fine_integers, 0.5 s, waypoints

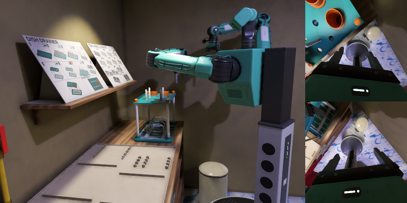R 399 -181 525, 0 0 -100, 0 -100 0, 110. L 562 -10 375, -1 1 -100, -22 -98 -1, 78. Base. Camera -530 1232 546, 74 -64 -19, -66 -75 -4
39882,-18071,52469,-31416,-20,-22,11000,56166,-1011,37467,-31102,3424,118,7769,0,0,0

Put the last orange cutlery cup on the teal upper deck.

39897,-18057,52469,-31430,-21,-23,11000,54242,-2607,37856,-31129,3444,171,7769,1,5,3
